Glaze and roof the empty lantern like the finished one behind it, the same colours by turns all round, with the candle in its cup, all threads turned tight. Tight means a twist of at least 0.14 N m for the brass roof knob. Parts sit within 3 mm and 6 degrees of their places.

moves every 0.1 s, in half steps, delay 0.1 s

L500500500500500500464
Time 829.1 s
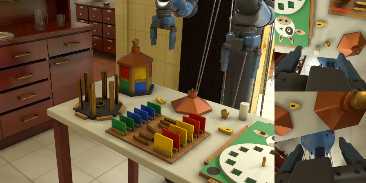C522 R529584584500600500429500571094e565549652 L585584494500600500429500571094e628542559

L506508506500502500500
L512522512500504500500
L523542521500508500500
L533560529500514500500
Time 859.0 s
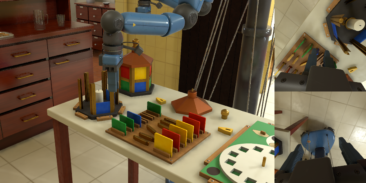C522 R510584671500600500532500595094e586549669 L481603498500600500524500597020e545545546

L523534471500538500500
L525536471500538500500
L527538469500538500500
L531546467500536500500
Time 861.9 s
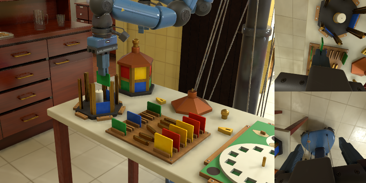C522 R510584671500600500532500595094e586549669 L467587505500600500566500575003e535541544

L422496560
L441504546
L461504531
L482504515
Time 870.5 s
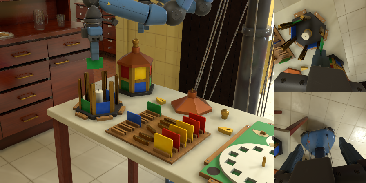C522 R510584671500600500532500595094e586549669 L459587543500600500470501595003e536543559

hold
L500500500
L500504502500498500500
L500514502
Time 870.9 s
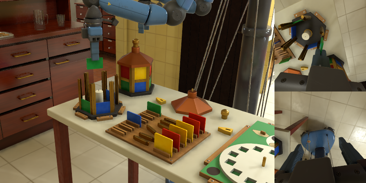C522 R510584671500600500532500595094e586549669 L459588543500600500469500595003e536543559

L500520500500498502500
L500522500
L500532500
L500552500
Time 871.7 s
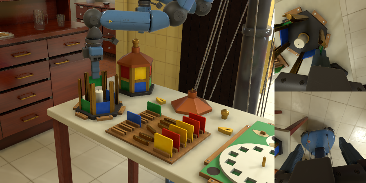C522 R510584671500600500532500595094e586549669 L459609543500600500469500595003e537544559

L500564500
L502542500
L500522500
hold
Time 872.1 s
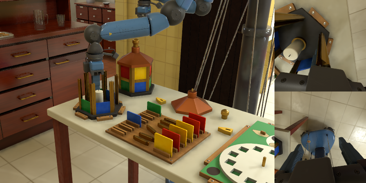C522 R510584671500600500532500595094e586549669 L459622543500600500469500595003e535543558

hold
hold
L502500500500500500517
hold
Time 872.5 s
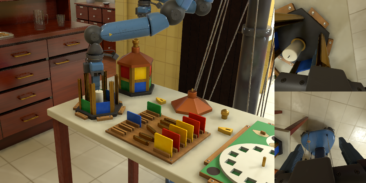C522 R510584671500600500532500595094e586549669 L459621543500600500469500595003e535543559

hold
hold
hold
L500500500
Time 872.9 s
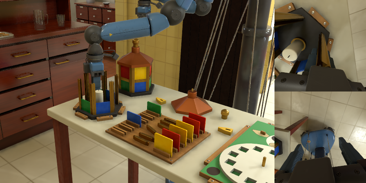C522 R510584671500600500532500595094e586549669 L459622543500600500469500595020e535543559

L500496500
L500474500
L500448500
L500422500
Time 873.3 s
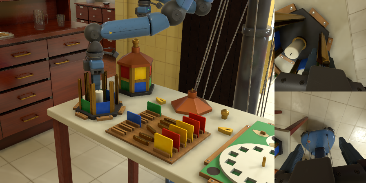C522 R510584671500600500532500595094e586549669 L459616543499600500469500595020e536544559

L502402500
L504396494500502500500
L510404486500506498500
L529434463500516498500
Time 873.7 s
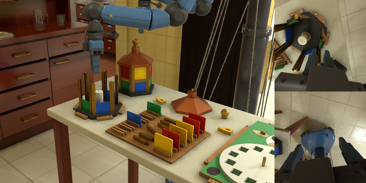C522 R510584671500600500532500595094e586549669 L460595542499600500471500596020e538544559

L546468439500526500500
L554496432500534500500
L550510435500538498500
L546516441500538498500
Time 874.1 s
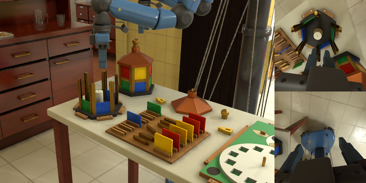C522 R510584671500600500532500595094e586549669 L470592529500600500494500600020e544546556

L542514447500538500500
L541514451500538500500
L539516449498538500500
L539522449498538500500
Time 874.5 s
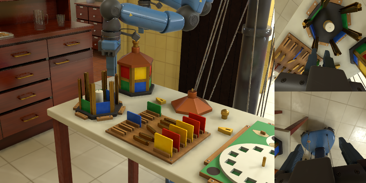C522 R510584671500600500532500595094e586549669 L479595517499600500523500597020e549548554

L542530447500538500500
L544540445500538500500
L544550443498536500500
L546562441498534500500
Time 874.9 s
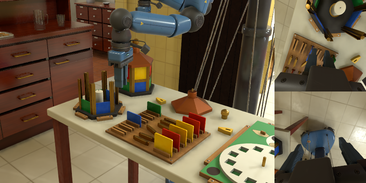C522 R510584671500600500532500595094e586549669 L488604505499600501549500587020e553548552

L546570441498532500500
L541564449498526500500
L531552459498518500500
L517544476500510500500
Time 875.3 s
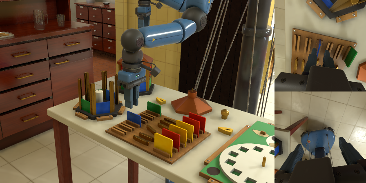C522 R510584671500600500532500595094e586549669 L497618494499600500565500576020e555548549

L506536492
L502520498
L500506500
L500500502498500500500
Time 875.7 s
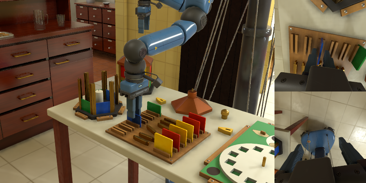C522 R510584671500600500532500595094e586549669 L498623493500600501566500575020e554548547

hold
L500500500500500500480
hold
hold
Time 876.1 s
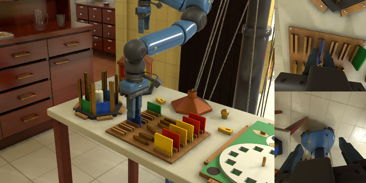C522 R510584671500600500532500595094e586549669 L498623493500600500567500575020e554548547

hold
L502498500
hold
hold
hold
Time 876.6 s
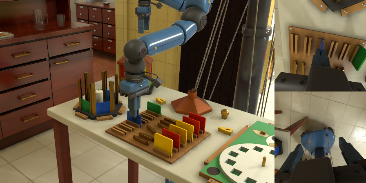C522 R510584671500600500532500595094e586549669 L498623493500600500567500575003e554548548

L500494500
L498474500
L496448502
L488422512500504498500
L475406521500510498500
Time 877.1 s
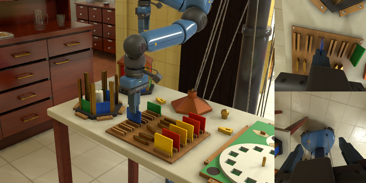C522 R510584671500600500532500595094e586549669 L497615493500600500567500574003e555548549

L461404531500518500500
L451408537500524500500
L443420540500530500500
L441436542502536500500
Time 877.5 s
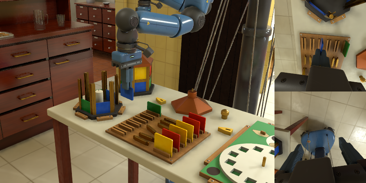C522 R510584671500600500532500595094e586549669 L488595500500600499577501564003e550547549

L443458542502538500500
L447474542500538500500
L449486541500538500500
L449492539500538500500
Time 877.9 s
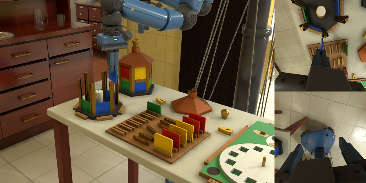C522 R510584671500600500532500595094e586549669 L478587508500600500591500542003e544545549

L449498539500538500500
L447500538500538500500
L447500540502538500500
L443498542502536502500
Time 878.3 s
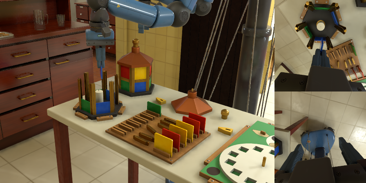C522 R510584671500600500532500595094e586549669 L465586518501600500599499511003e535542550

L439500546500536502500
L437500548500534500500
L447502540500526500500
L463506529500516502500
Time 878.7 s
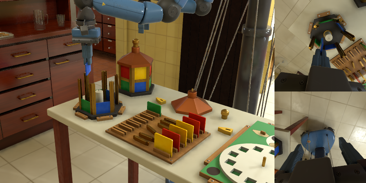C522 R510584671500600500532500595094e586549669 L453586527501600500599499487003e528538552

L482504515
hold
L500498500500500500500
L502500498
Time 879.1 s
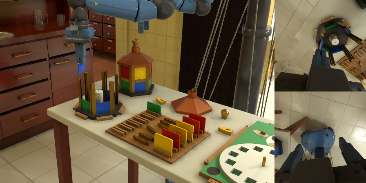C522 R510584671500600500532500595094e586549669 L448587531500600500598500480003e524536553

hold
L502510498
L502518498
L502520498
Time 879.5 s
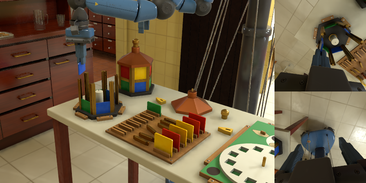C522 R510584671500600500532500595094e586549669 L448589531500600500598500480003e525537553

L500524500
L502542500
L502564498500500500500
L502580498
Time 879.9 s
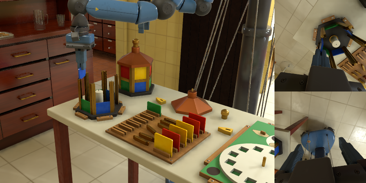C522 R510584671500600500532500595094e587549669 L448596531500600500598500480003e525537553

L502588500
L502586500
L502576500
L502554498
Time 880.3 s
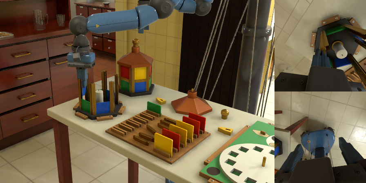C522 R510584671500600500532500595094e586549669 L448615531500600500598500480003e521534552

L502532498
L502514498
L502504500
hold
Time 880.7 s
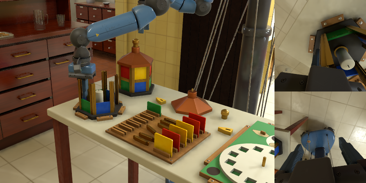C522 R510584671500600500532500595094e586549669 L448622531500600500598500480003e519533551

hold
L502500498500500500517
hold
hold
hold
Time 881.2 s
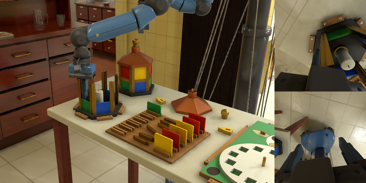C522 R510584671500600500532500595094e586549669 L448622531500600500598500480013e519533551

L500498500
hold
L500486500
L500464500
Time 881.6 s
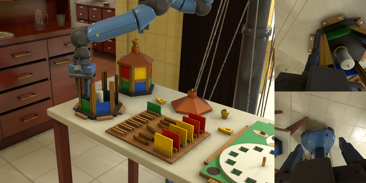C522 R510584671500600500531500595094e586549669 L448621531500600500598500480020e520533551

L500436500
L502412500
L504398500
L508396498500498498500
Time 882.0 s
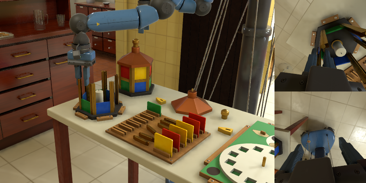C522 R510584671500600500532500595094e586549669 L448603531499600500598501480020e525537553

L528416493500492498500
L562450484500480498500
L585482480500470500500
L589502479500466500500
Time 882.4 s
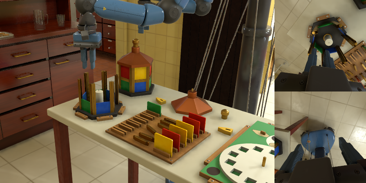C522 R510584671500600500532500595094e586549669 L459591528500600500600500493020e535542553

L585512480502464498500
L577516480502462498500
L573516482500462498500
L568516484498464500500
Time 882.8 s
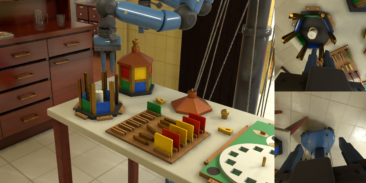C522 R511584671500600500532500595094e586549669 L475593524500600500598500518020e546547555

L568520484500464500500
L569524482500462500500
L571530482500464498500
L573538482500464498500
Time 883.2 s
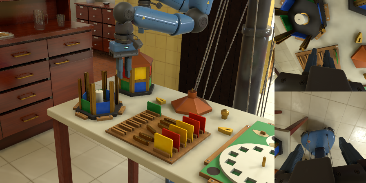C522 R510584671500600500532500595094e586549669 L492599520500600500588500548020e561551559

L577548482500464500500
L581556480500464500500
L579562482498468500500
L570568484498476500500
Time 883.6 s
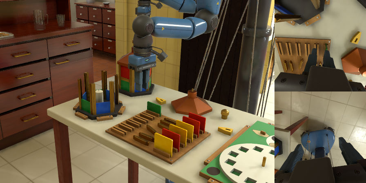C522 R510584671500600500532500595094e586549669 L509611516500600500572500569020e572552565

L554564488500484500500
L530552493
L512534496500498498500
L502514498
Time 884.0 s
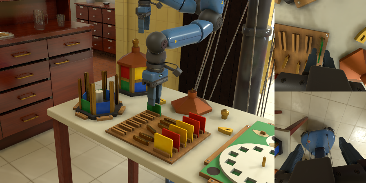C522 R510584671500600500532500595094e586549669 L517623514500600501567499574020e574552568

L498502500498500500500
hold
hold
L502498500500500500480
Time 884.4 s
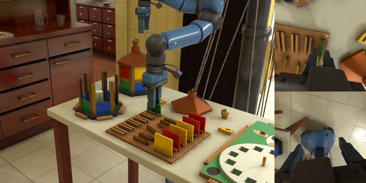C522 R510584671500600500532500595094e586549669 L517623514500600500567500574020e575552568

hold
hold
hold
hold
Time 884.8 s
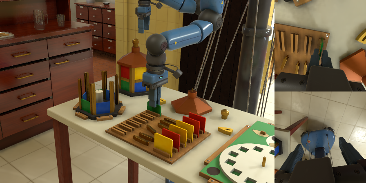C522 R510584671500600500532500595094e586549669 L517623514500600500567500574004e575552568

hold
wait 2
L500486500
L500466500
L492444502500504500500
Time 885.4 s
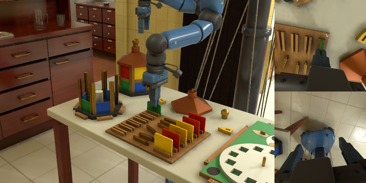C522 R510584671500600500532500595094e586549669 L517621514500600500567500574003e575552568

L476424505500512500500
L464422509500520500500
L458438513500528500500
L456456513502534500500
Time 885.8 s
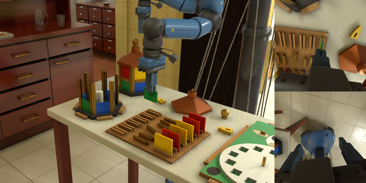C522 R510584671500600500532500595094e586549669 L511605515500600499575500567003e572552566

L458466511502536500500
L462472511500536500500
L464474511500534500500
L466474509500534500500
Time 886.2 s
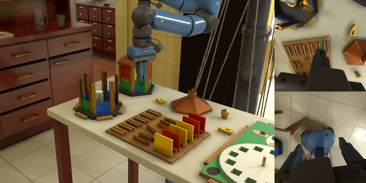C522 R510584671500600500532500595094e586549669 L502598518500600500590500544003e567551562

L466476509500536500500
L464476509500536500500
L466476511502534500500
L464476511502534500500
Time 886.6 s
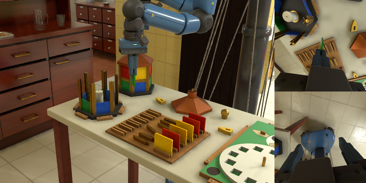C522 R510584671500600500532500595094e586549669 L494593520500600500598500519003e561551559

L462478511500534500500
L460480511500534502500
L458482511500532502500
L462488511500526500500
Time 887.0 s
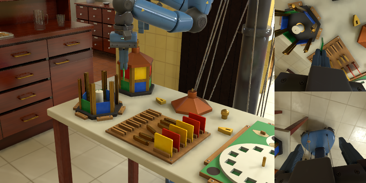C522 R510584671500600500532500595094e586549669 L486588523500600500600500493003e554549557

L468494509500520500500
L478496507500512500500
hold
hold
